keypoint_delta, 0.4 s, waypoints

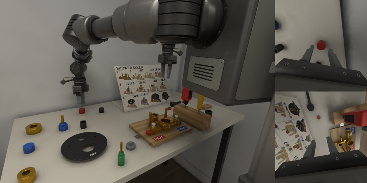R 173 154 867, 0 100 0, 55 0 -84, 37. L -314 328 803, 1 100 -1, -7 1 100, 48. Base. Camera 386, 1 29 96, 100 -4 0

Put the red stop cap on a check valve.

R500500500 L500537500 B500500500
